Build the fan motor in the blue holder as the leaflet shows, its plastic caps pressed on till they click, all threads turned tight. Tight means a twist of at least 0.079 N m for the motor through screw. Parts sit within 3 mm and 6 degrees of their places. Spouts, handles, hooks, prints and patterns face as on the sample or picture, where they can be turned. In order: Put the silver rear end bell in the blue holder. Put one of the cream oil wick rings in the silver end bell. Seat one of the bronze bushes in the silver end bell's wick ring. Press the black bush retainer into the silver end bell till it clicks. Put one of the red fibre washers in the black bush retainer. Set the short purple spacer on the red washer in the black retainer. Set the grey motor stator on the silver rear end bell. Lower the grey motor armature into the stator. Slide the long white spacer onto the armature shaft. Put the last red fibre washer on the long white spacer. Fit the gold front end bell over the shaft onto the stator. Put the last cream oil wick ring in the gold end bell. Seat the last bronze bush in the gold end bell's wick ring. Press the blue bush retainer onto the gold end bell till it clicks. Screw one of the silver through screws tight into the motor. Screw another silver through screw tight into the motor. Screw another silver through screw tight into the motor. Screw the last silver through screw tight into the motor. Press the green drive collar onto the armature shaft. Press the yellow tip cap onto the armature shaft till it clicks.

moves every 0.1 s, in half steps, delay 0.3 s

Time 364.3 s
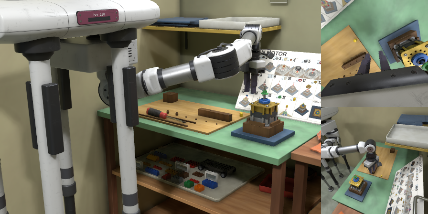C515 R590602650500600500552500414025e552557569

R490544556502492499500
R495536536503494500500
R498532517
R500520503
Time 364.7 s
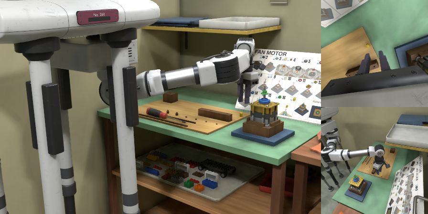C515 R586617667500600499560499420025e555564583

hold
R500500500
hold
hold
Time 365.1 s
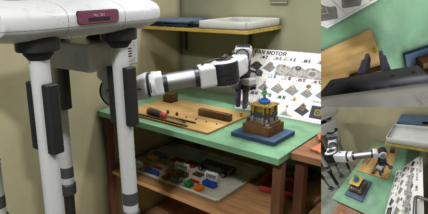C515 R586622670500600500562500421025e555567585

R500516500
R501530502
R500538500
R500532500
R500526500
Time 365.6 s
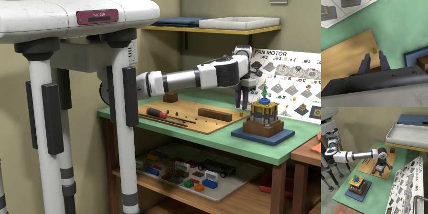C515 R586624670500600500562500421025e555567585

R500520500
hold
hold
hold
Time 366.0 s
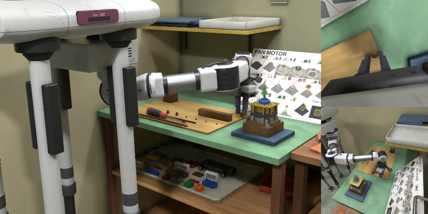C515 R586630671500600500562500421025e556571585

R500500500499500498475
hold
hold
hold
hold
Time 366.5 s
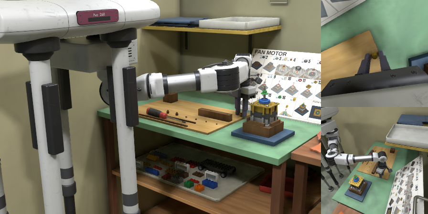C515 R586631670500600500562500421025e556571585

hold
R500490500
R500474500
R502452496501502502500
R502432486501504502500
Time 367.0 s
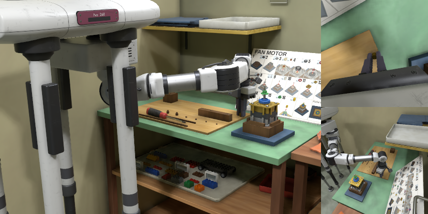C515 R586631670500600500562500421013e556571585

R508422464500508500500
R511422436500510500500
R515426415498512501500
R516424409498514501500
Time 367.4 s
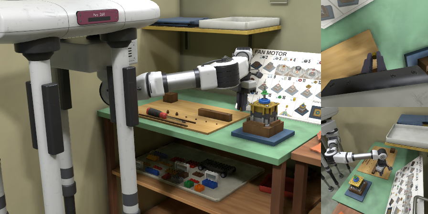C515 R586620669500600500560500420013e555565582

R514422413498514501500
R515420415500514500500
R514420413500514500500
R514420413500516500500
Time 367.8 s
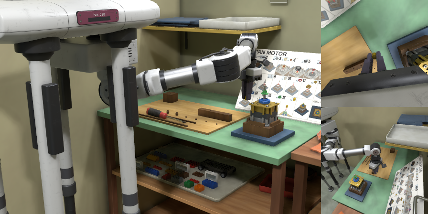C515 R589605653500600500553500415013e552557569

R514424413498514501500
R517432414498514501500
R517450417500512500500
R515472421500510500500
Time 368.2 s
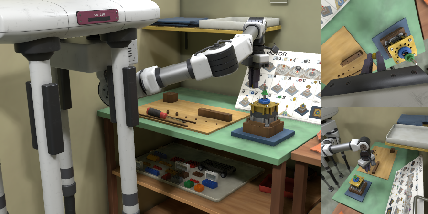C515 R592589636500600501544500410013e547550558

R510492437500508500500
R507508457
R504514476
R503510490
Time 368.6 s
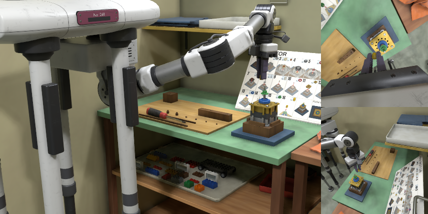C515 R595580621500600500537501407013e543547551

R500504497
hold
hold
R501502502
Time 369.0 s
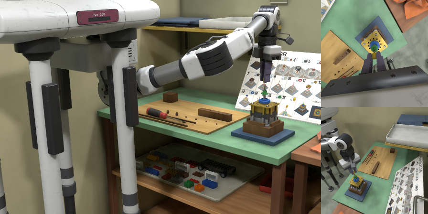C515 R596582615500600500536500407013e541548547

R501506502
R500510500
R500510500
R500510500
R500510500
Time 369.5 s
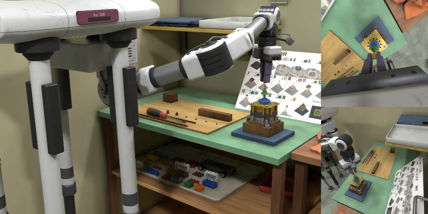C515 R596582615500600500536500407013e542549547

R500510500
R500510500
R500510500
R500510500
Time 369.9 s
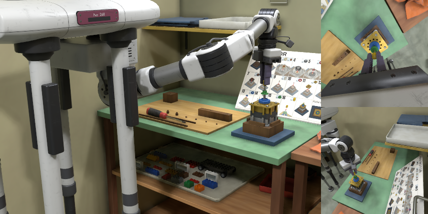C515 R596585615500600500536500407013e542550546

R500510500
R500510500
R500510500
R500500500
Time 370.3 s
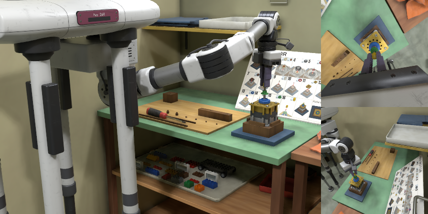C515 R596587615500600500536500407013e542551546

hold
hold
hold
hold
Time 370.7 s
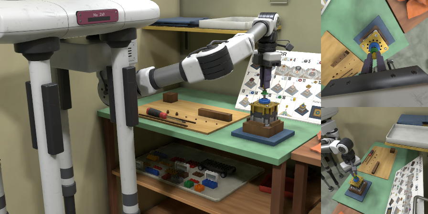C515 R596587615500600500536500407013e542551545

hold
R500506500
R500512500
R500518500
R500524500
R500530500
R502536499
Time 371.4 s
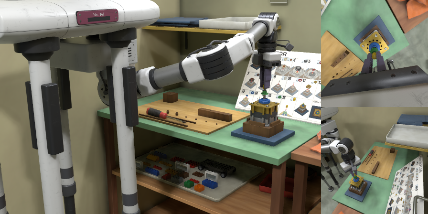C515 R596587615500600500536500407013e542551545

R502542499
R503546500
R503546500
hold
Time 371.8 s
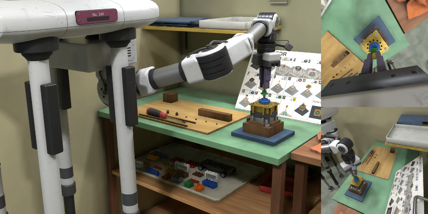C515 R596588615501600501536500407013e542551545

R502544499
hold
hold
hold
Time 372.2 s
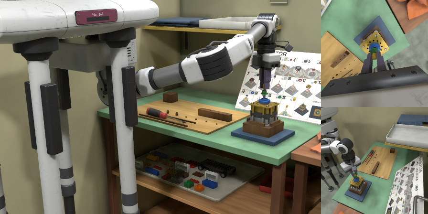C515 R596588615501600501536500407013e542552545

R502522499
R502504499498500504512
R502500499
R500500500
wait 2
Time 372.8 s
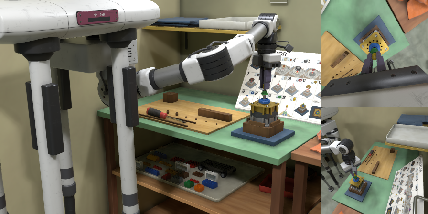C515 R596588615500600500536500407013e542552545

hold
R500498500
R500482500
R497464500500500500540
R492440499500500500540
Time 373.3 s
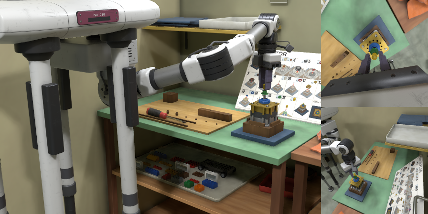C515 R596588615500600500536500407025e542552545

R481428495500500500540
R460430491500500500540
R442444487499500498534
R438458485
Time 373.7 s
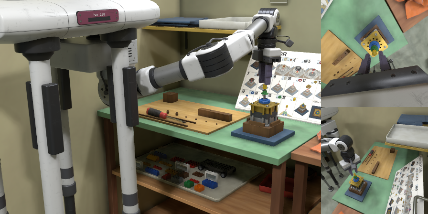C515 R595580615500600500536500407029e541547547

R445468487
R457476490
R470482493e493500488
R483490498e499504496
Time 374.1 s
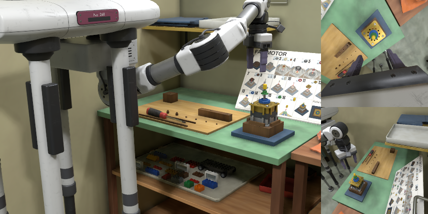C515 R586570612501600500536500407070e537542543

R494498499e503506500
hold
hold
hold
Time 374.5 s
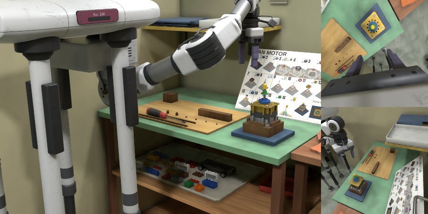C515 R579566611501600500536500407070e534542540

hold
hold
hold
hold
